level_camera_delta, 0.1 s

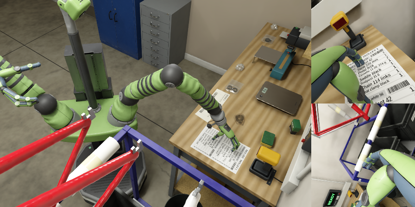R -418 587 622, 97 17 15, 8 36 -93, 118, tips 15 -28 141, 23 110 144, 6 110 144. L 406 1223 772, 1 100 -4, -80 3 60, 111, tips 15 22 143, 23 -104 144, 6 -104 144. Camera 1270, 0 75 66, 100 -1 0

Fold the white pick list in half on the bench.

R500500500 L492502502503500500501t500500500i500500500m500500500
